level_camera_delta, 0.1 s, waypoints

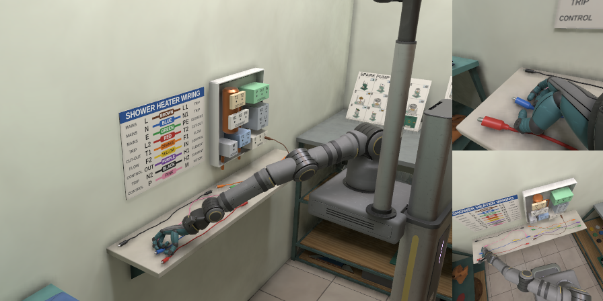R -203 835 1229, -40 73 -56, -81 0 58, 14, tips 14 21 90, 14 58 91, 5 36 62. Base. Camera 835, 0 37 93, 100 -1 0

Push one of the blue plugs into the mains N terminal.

R500501500500500500501t500500500i500501500m500501503 B501499500
